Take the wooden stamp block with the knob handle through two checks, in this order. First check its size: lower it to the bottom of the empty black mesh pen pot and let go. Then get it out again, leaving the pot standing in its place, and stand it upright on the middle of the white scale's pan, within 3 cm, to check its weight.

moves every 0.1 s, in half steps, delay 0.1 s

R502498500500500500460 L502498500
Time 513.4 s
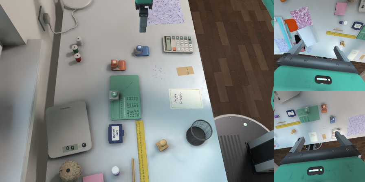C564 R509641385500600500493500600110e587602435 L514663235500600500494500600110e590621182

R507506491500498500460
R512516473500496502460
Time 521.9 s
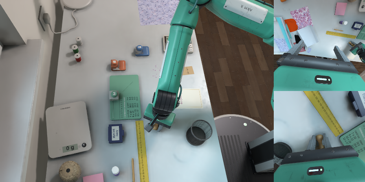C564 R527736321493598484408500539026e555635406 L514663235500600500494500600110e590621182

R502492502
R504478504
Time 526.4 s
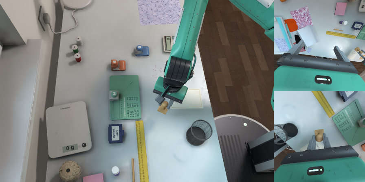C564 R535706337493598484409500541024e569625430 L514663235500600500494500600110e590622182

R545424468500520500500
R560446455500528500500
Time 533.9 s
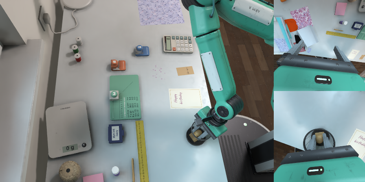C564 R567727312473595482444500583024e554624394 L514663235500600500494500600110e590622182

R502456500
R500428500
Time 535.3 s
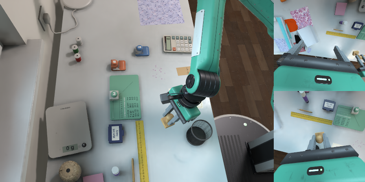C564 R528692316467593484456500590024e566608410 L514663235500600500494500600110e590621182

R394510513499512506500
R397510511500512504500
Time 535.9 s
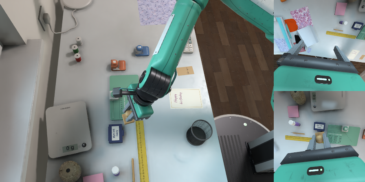C564 R492695320462592488469499595024e559618403 L514663235500600500494500600110e590622182

R395508511497512506500e473538460
R397508511500512504500
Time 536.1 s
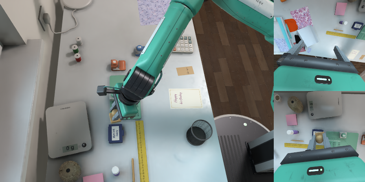C564 R480696321461591489473500596024e556622399 L514663235500600500494500600110e590622182

R397508511500512504500
R397508509499512506500
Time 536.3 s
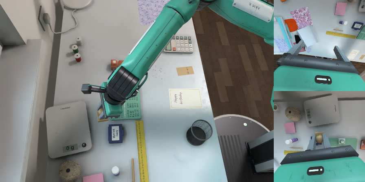C564 R468697323460591491477500597024e553626394 L514663235500600500494500600110e590622182

R397508509499510506500
R399514509499510506500
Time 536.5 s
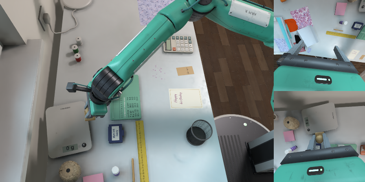C564 R456698324458591492481500598024e551632387 L514663235500600500494500600110e590622182

R405524508497510506500
R425546507499508506500
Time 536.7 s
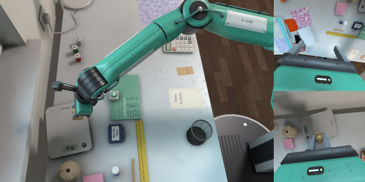C564 R445701325457590493485500599024e549640377 L514663235500600500494500600110e590622182

R449564506500506504500
R476574502
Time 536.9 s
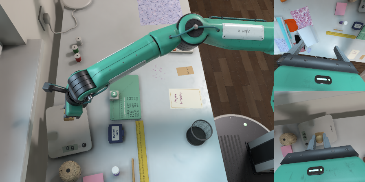C564 R439708326456590494487501599024e548649368 L514663235500600500494500600110e590622182

R496576500
R504560500
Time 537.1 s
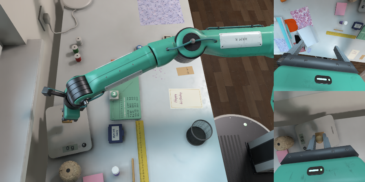C564 R438716325456589494488500599024e548655365 L514663235500600500494500600110e590622182

R506540503
R506524501
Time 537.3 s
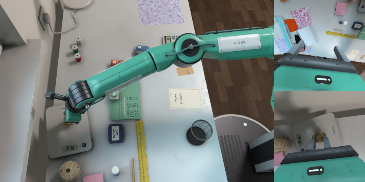C564 R437721326455589494488500599024e548658364 L514663235500600500494500600110e591622182

R506516501
R508508501
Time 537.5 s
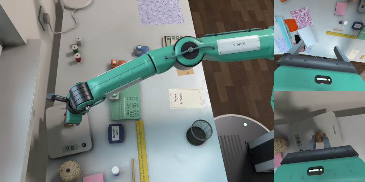C564 R437723325455589494488500599024e548660363 L514663235500600500494500600110e591622182

R508506503500502500500
hold
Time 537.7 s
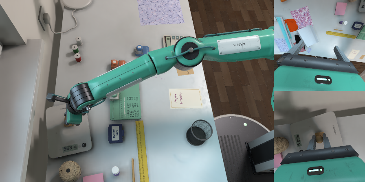C564 R437723325455589495488500599024e548660363 L515663235500600500494500600110e590622182

hold
R508504501500500500524
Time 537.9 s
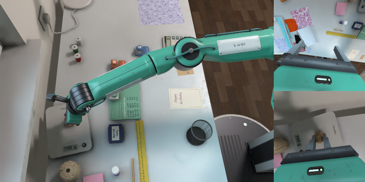C564 R437723325455589495488500599024e548660363 L514663235500600500494500600110e590622182

hold
R506500503
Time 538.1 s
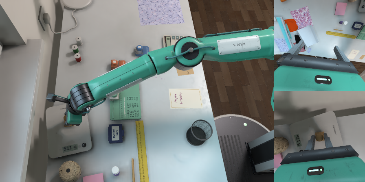C564 R437724325455589495488500599048e548660363 L514663235500600500494500600110e590622182

hold
hold
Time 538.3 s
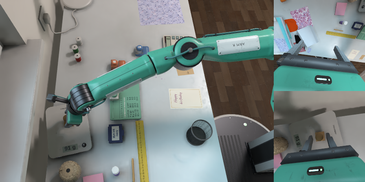C564 R437723325455589495488500599048e548660363 L514663235500600500494500600110e590622182

R508492503
R514480503
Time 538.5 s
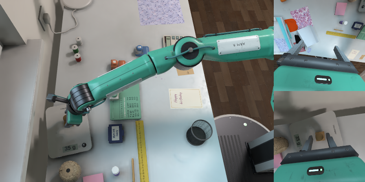C564 R438723325455589495488500599048e548659364 L514663235500600500494500600110e591622182

R522464504
R529442509
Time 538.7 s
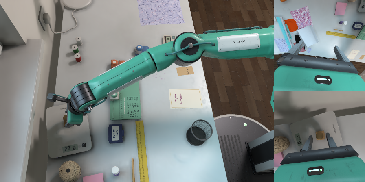C564 R439720325455589495488500599048e548655369 L514663235500600500494500600110e590622182

R532424507
R524414504e502440520
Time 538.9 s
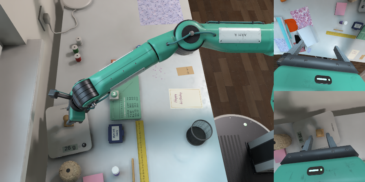C564 R443712326454589495488500599048e548647376 L514663235500600500494500600110e591622182

R514416503e506450505
R506432501e503472492
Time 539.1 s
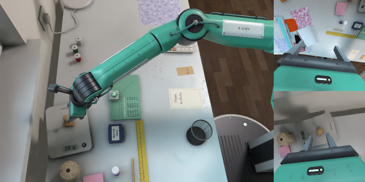C564 R444702326454589495488500599048e549640377 L514663235500600500494500600110e591621182

R502456502e501492490
R502476502
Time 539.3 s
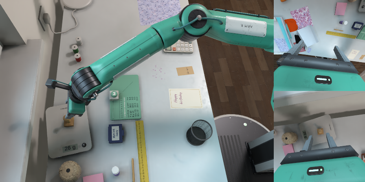C564 R444697326455589495488500599048e549638377 L514663235500600500494500600110e590622182

hold
hold
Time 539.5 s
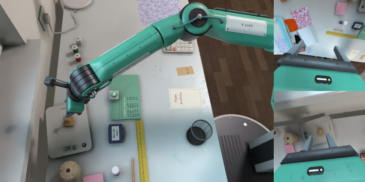C564 R444696326455589495488500599048e549638377 L514663235500600500494500600110e590621182

hold
hold
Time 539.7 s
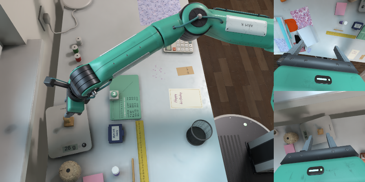C564 R444696326455589495488500599048e549638377 L514663235500600500494500600110e590621182

hold
hold
